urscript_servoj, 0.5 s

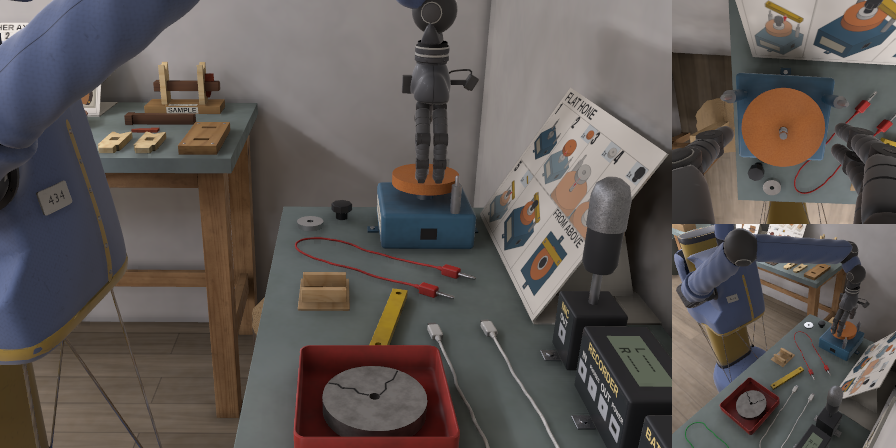R joints 130 -4 -115 80 -70 45 -105, 752 212 148, 0 0 -100, 14 -99 0, 132, tips 0 -78 177, 15 76 178, -15 76 178. Torso joints 466. Base. Camera 773 -1031 538, -14 91 -39, 99 15 0
servoj([2.2770, -0.0771, -2.0108, 1.3904, -1.2236, 0.7784, -1.8338])
rq_move(35)
set_thumb([0.000, -0.078, 0.177])
set_index([0.015, 0.076, 0.178])
set_middle([-0.015, 0.076, 0.178])
set_torso([0.466])
set_base([0.000, 0.000, 0.0000])

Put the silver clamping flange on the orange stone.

servoj([2.2977, -0.0548, -1.9740, 1.4482, -1.2323, 0.7726, -1.7937])
rq_move(77)
set_thumb([0.000, -0.065, 0.177])
set_index([0.015, 0.062, 0.178])
set_middle([-0.015, 0.062, 0.178])
set_base([0.000, 0.000, -0.0001])
